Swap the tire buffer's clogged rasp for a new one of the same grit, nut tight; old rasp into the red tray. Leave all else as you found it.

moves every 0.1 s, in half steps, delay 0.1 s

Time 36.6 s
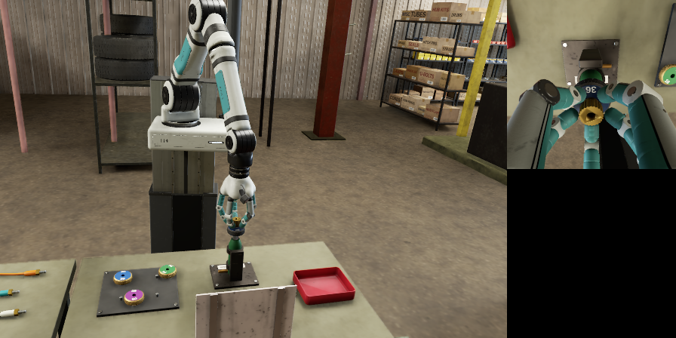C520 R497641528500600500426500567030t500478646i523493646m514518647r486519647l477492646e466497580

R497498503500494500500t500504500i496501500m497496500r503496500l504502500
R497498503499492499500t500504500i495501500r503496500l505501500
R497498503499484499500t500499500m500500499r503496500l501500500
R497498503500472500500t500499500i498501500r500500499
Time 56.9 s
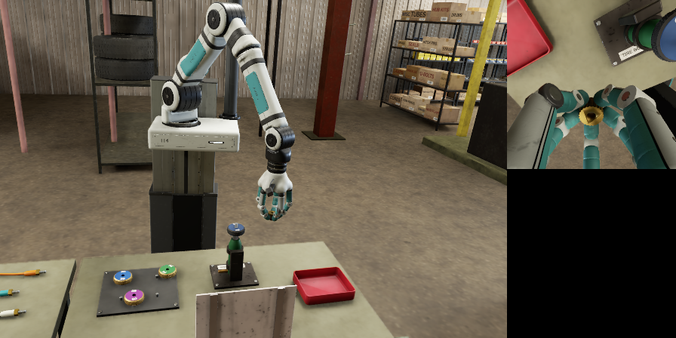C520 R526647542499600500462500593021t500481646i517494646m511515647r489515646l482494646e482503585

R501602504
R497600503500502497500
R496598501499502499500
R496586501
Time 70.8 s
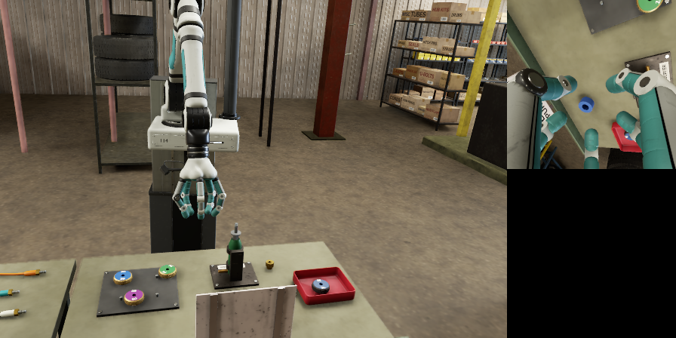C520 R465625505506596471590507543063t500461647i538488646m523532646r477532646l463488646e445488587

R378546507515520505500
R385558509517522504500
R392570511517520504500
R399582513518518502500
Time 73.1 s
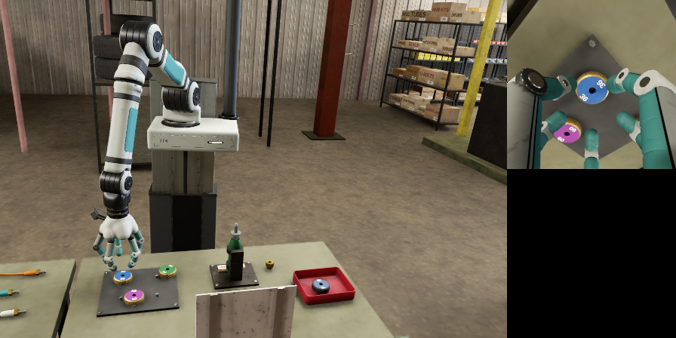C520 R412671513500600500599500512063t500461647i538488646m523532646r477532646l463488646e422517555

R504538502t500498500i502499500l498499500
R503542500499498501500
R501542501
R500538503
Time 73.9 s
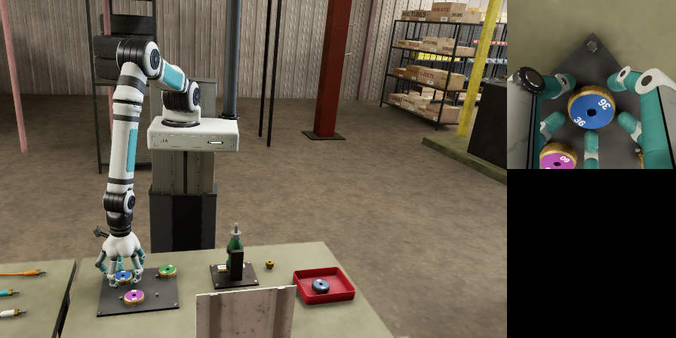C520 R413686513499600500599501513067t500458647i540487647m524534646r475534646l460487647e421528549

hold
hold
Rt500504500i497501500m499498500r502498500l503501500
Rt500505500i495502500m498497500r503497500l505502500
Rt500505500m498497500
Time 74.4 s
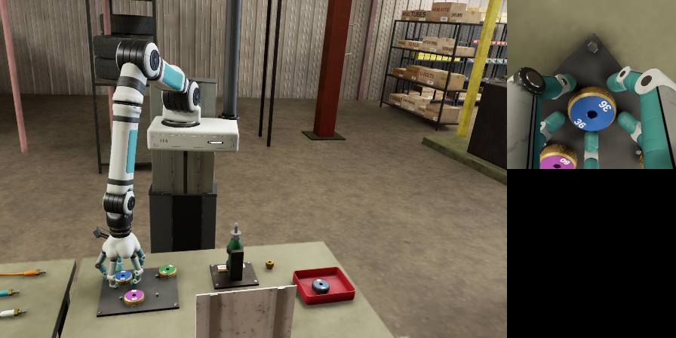C520 R413686512499600500599501513063t500461647i538488647m524532646r476532646l462488647e421528549

Rt500505500i495502500m498497500r503497500l505502500
Rt500505500i495501500m498497500r502497500l505502500
Rt500505500i495501500m498497500r502497500l505501500
Rt500505500i495501500m498497500r502497500l505501500
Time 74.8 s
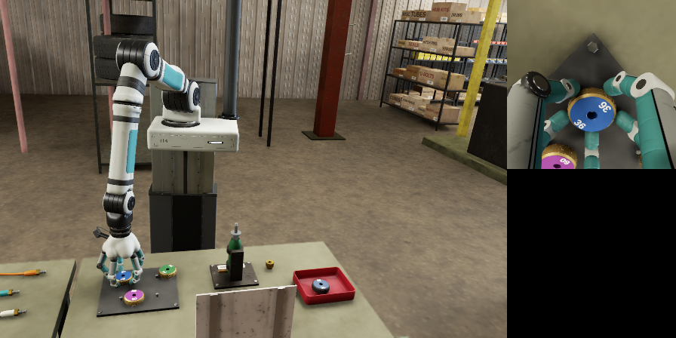C520 R413686512499600500599501513054t500467647i533489647m521529646r479529646l467490647e421528549

Rt500500499i500500499m499499501r499500501l500500499
Rt500504498i494502497m497496498r503495498l506502497
Rt500509496i488504495m493491496r507490496l512504495
Rt500512496i484505494m491487494r510487494l516505494
hold
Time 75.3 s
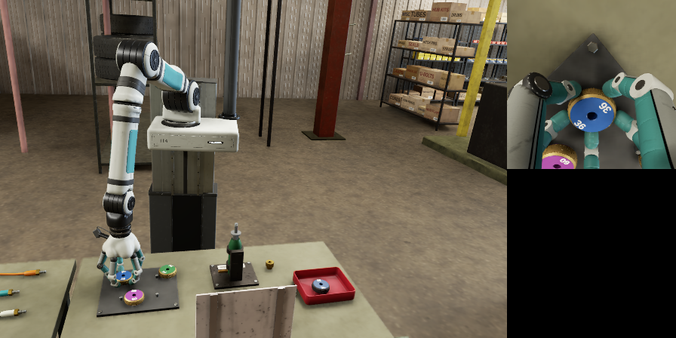C520 R413686512499600500599501513051t500468646i531490646m520528646r480528646l469490646e421528549

hold
R501498501
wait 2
R500494503
R500488503
R501480501
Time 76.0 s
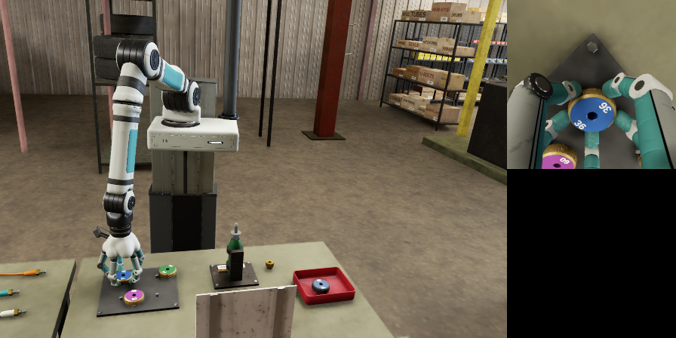C520 R413685513499600500599501513051t500468646i531490646m520528646r480528646l469490646e422527549

R500472500
R500456503
R500438503
R499420501
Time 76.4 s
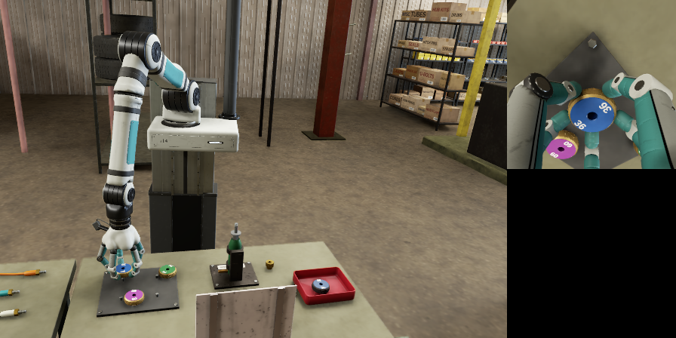C520 R413676512499600499599501513051t500468646i531490646m520528646r480528646l469490646e423520553

R500404503
R503398503
R508398503501498499500
R521400505501494499500
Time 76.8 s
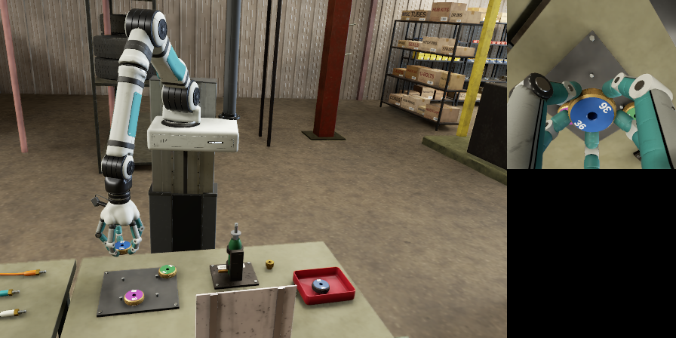C520 R414654513499600499599501513051t500468646i531490646m520528646r480528646l469490646e425505565

R534404508500492500500
R550414511500488500500
R566426514501484499500
R578442516501480499500
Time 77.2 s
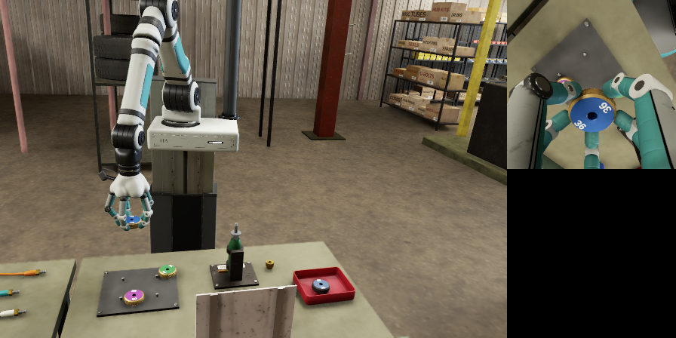C520 R425635515499600499597501523051t500468646i531490646m520528646r480528646l469490646e433493579

R588458518500476500500
R595474519500474500500
R598486520501474499500
R599496521501474499500i485504495m490489494r508487494
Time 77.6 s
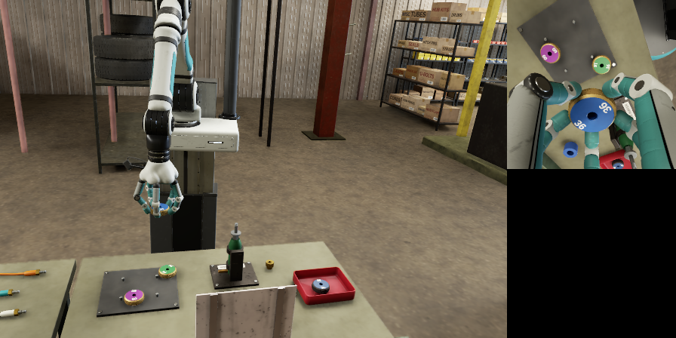C520 R447629519499600500591501541051t500468646i531490646m520528646r480528646l469490646e442489585

R597500521500474497500
R597500521500472497500
R598498520499472499500
R598500520499474499500
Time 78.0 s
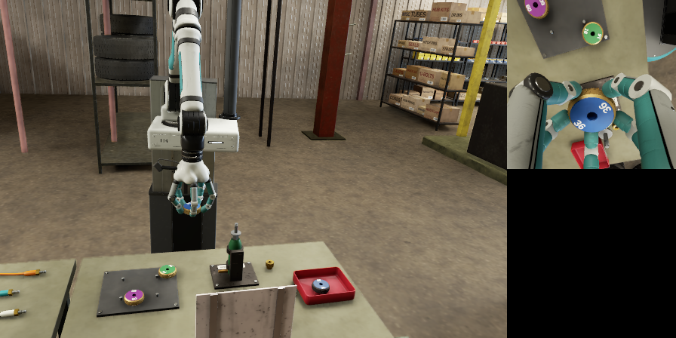C520 R469629523499600499581501559051t500468646i531490646m520528646r479528646l469490646e450489587

R598500520501474499500
R592504519501474499500
R585508518500478497500
R567518515500482497500
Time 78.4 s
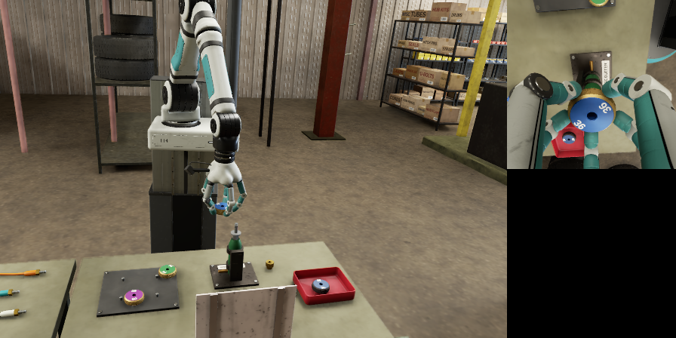C520 R490631527499600500568501573051t500468646i531490646m520528646r479528646l469490646e459491587

R546526512500488500500
R522528507500494500500i485503494m492488495r510488494
R505524503
R497512503
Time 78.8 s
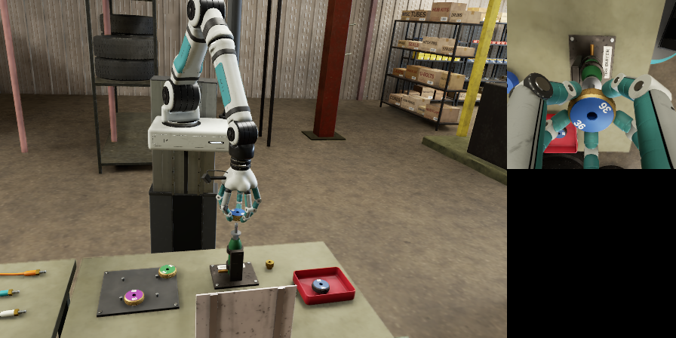C520 R497637528499600500563501577051t500468646i531490646m520528646r480528646l469490646e464495583

hold
R497496500499500499500
hold
hold
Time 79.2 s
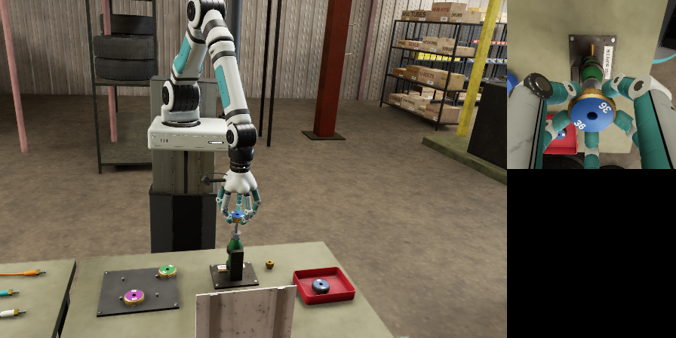C520 R497637528500600500563501577051t500468646i531490646m520528646r480528646l469490646e464495583

R496500501
R493504501
R493508501
R496508501
R499508501
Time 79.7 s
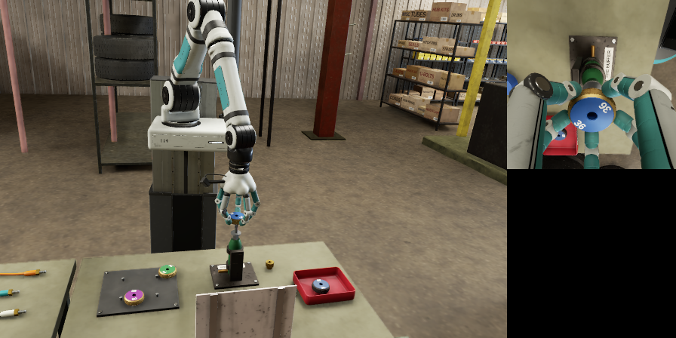C520 R496639528500600500563501577051t500468646i531490646m520528646r480528646l469490646e465496582

R499508501
R497508503
R497508503
R499510501
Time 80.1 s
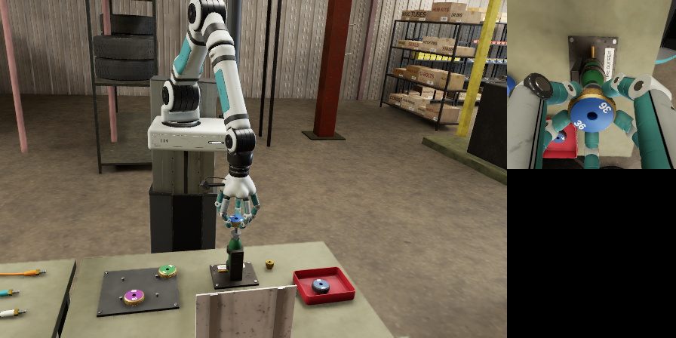C520 R497641528500600500563501577051t500468646i531490646m520528646r480528646l469490646e466497580

R499510501
R497510503
R496508501
R497508500
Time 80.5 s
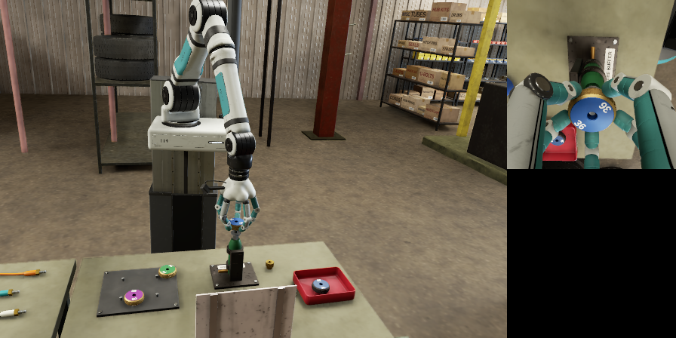C520 R497644528500600500563501577051t500468646i531490646m520528646r480528646l469490646e466498579

R499508501
R499508501
R496508501i485504494m490489494r508487494l514503495
R496510501
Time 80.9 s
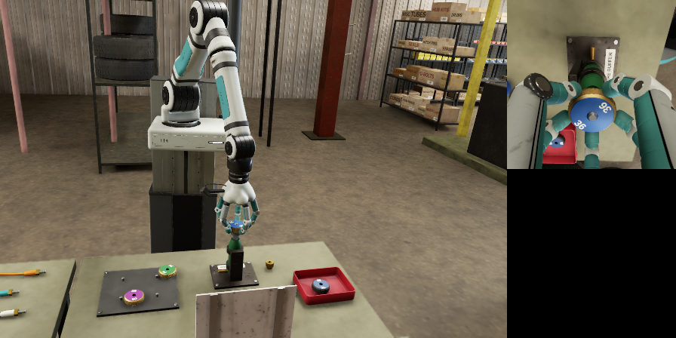C520 R497646528500600500563500577051t500468646i531490646m520528646r480528646l469490646e467499577

R499510501
R499508501
R497506500
R497506500
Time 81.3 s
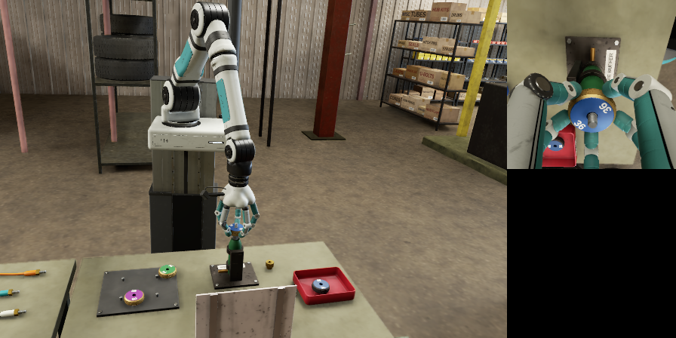C520 R497648528500600500563501577051t500468646i531490646m520528646r480528646l469490646e468501576

R499498501
hold
hold
hold
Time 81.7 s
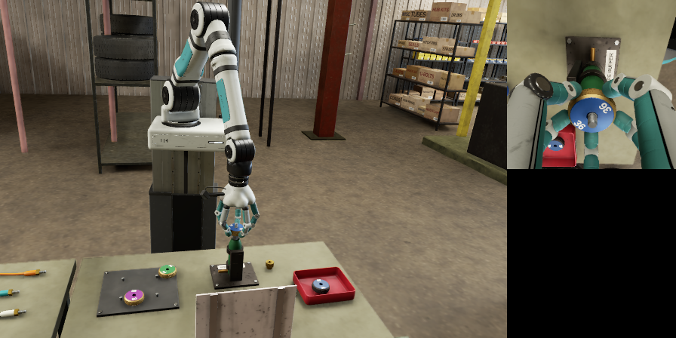C520 R497648528500600500563501577051t500468646i531490646m520528646r480528646l469490646e468500576

Rm492488495r510488494l514504495
hold
Rt500508497i488502496m493490496r508490495l512504496
Rt500503499i495501499m497496499r503496499l504501499
R496498501500498500500t500499500i500501500m499500500r499500500l500499500
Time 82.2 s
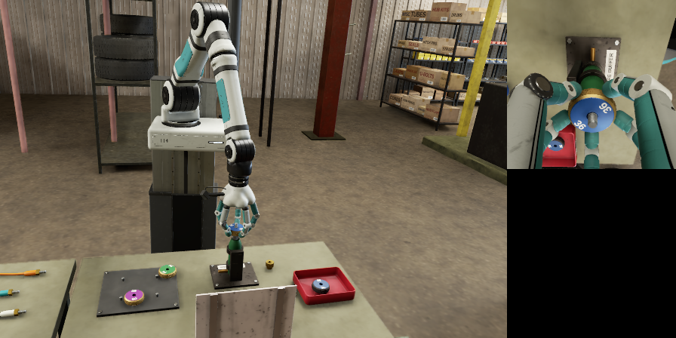C520 R497648528500600499563501577051t500468646i531490646m520528646r480528646l469490646e468500576

Ri501500500m500501500r499500500l499499500
R499498501500498500500t500499500r499500500
R499484501t500499500i501499500m500500499l499500500
R499464501500498500500t500497500i502499500m501502500r499502500l498499500
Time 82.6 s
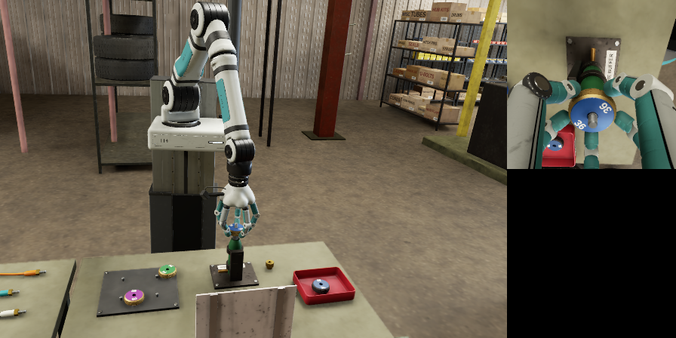C520 R497648528499600500562501578055t500466647i533490647m521530646r478529646l467489647e468500577

R505442506500496500500t500494500i505498500m503504500r497504500l495498500
R516434512500490500500
R531450520500478500500m502502500r498502500l497499500
R544474525500468500500i501499500m501500500r501500500
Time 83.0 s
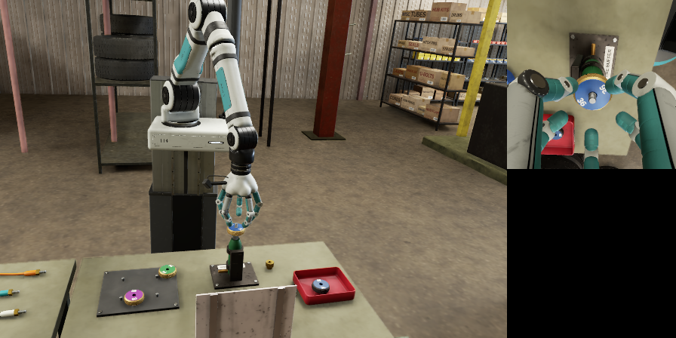C520 R499636529500600499557501582064t500461647i538488647m523533646r476533647l463488647e465494585

R548490524501464499500m500499500r501499500
R544496522501464499500
R540500523500464500500
R540502523500464500500
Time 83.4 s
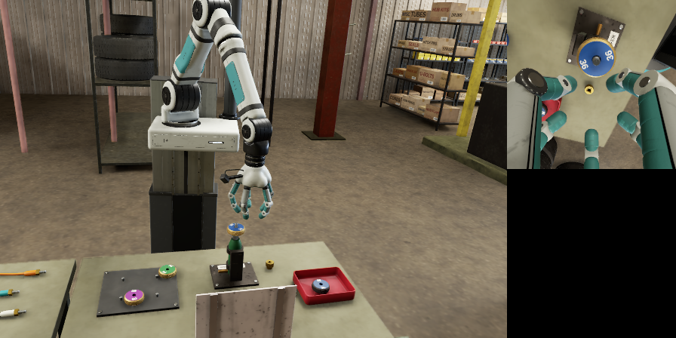C520 R510634534500600500533500594064t500460647i538488647m524533646r477532646l463488647e470494587

R538504522500464500500
R536508519500466500500
R533516519501466499500
R533524519501464499500
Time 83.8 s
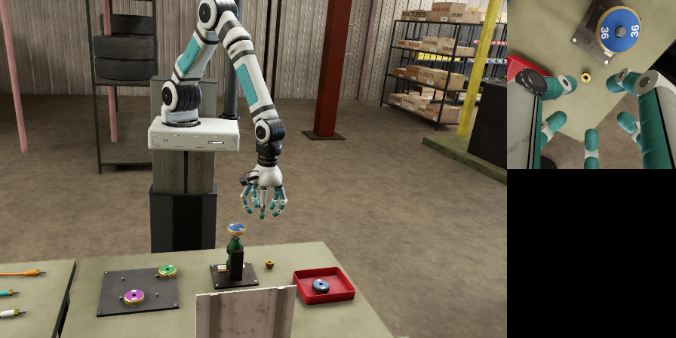C520 R519636538499600500506500600064t500460647i538488647m524533646r477532646l463488647e475497588

R529534517499464499500
R523546514499464499500
R515562508500464500500
R508576506500466500500
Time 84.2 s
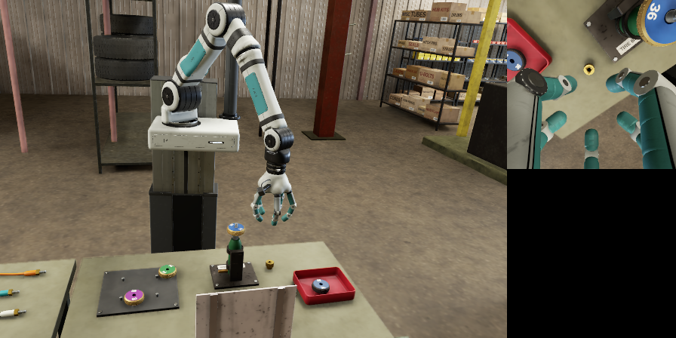C520 R526645541499600500478500597064t500460647i538488647m524533646r477532646l463488647e482503584

R501588504499478499500
R499590501499492499500
R497580503
R497566503
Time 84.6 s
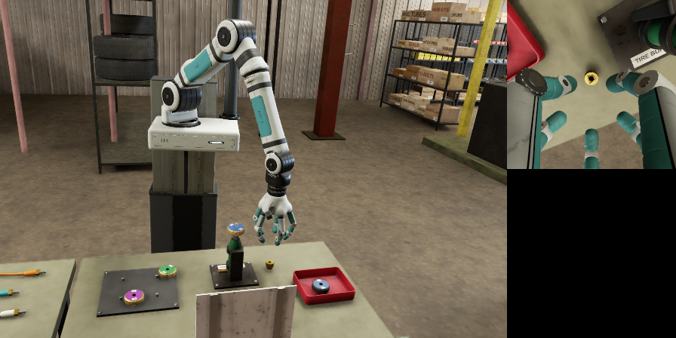C520 R526665542499600500465500593064t500460647i538488647m524533646r477532646l463488647e490516577

R497548503
R497532503
R499516501
hold
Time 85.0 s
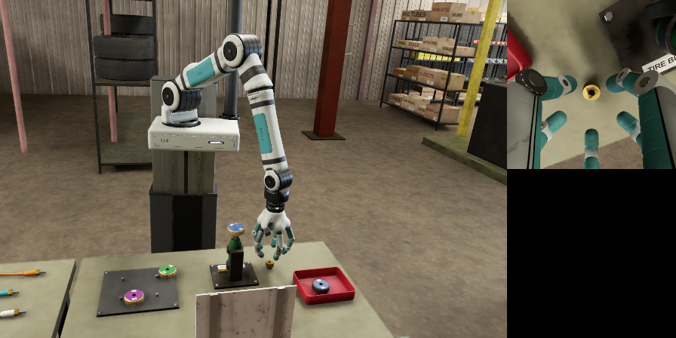C520 R526675542499600500465500594064t500460647i538488647m524533646r477532646l463488647e493522574

hold
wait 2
R496498501
hold
R497496503
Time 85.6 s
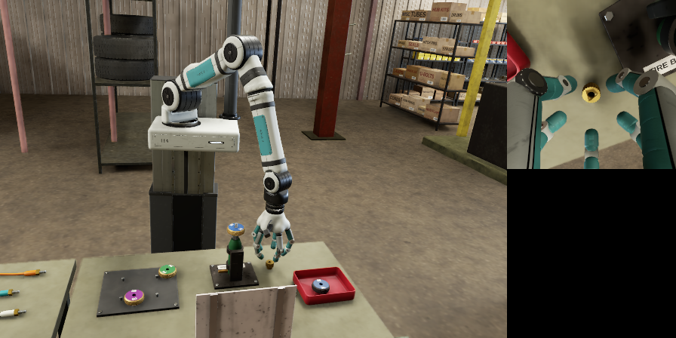C520 R526676542500600499465500594064t500460647i538488647m524533646r477532646l463488647e493522574

hold
R497498503500498500500
hold
R499504501t500503500i496501500m499498500r502498500l503501500
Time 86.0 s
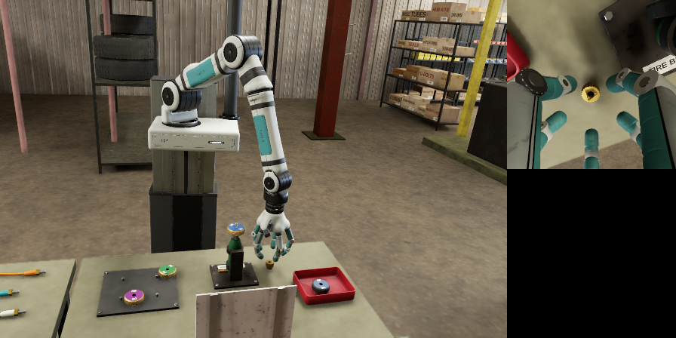C520 R526675542499600499464500593064t500460647i538488647m524533646r477532646l463488647e493521574

R499512501t500507500i493502500m497495500r504495500l506502500
R497522503t500510500i490503500m495492500r505492500l509503500
R498530504t500505500i494502500m494491500r506492500l505502500
R500534503t500505500i494502500m497496500r503496500l505502500
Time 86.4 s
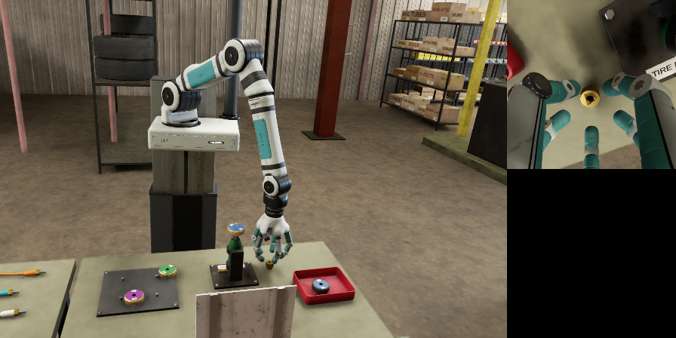C520 R526680542499600500464500593047t500469647i530490647m519526646r481526647l470490647e495525573

R499532501t500504500m497496500r502497500l504502500
R497524500t500503499i495502498m498498499r502497499l504501499
R499516501t500501500i498501500m499500500r500499500l501500500
R497510503t500501500m499499500r500499500l501500500
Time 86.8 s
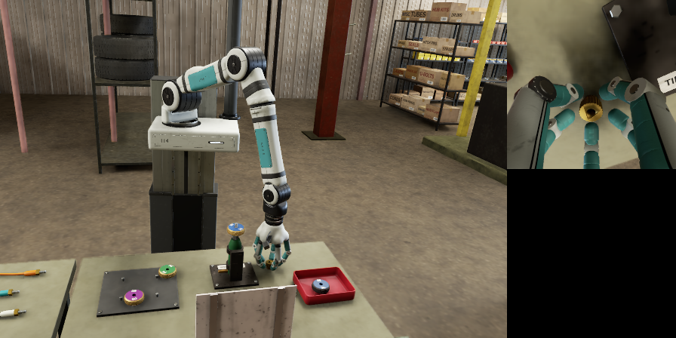C520 R526687542499600500464500593040t500472646i525492646m517523646r484522646l473491646e496530571

R497504503
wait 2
Rt500501500i498501499r501499500l501501500
Rt500505500i494502499m498497500r503497500l505502500
Rr503496500
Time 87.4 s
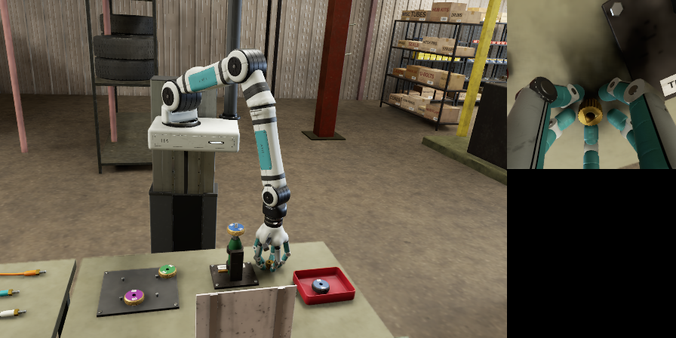C520 R526687542499600499464500593037t500474647i524492647m516522646r484521647l474492647e497531571

Rt500505500m497496500r503496500l505501500
Rt500505500i496501500m497496500r503496500l505502500
Rt500505500i496501500m497496500r503496500l505502500
R499498501t500505500m497496500r503496500l505502500
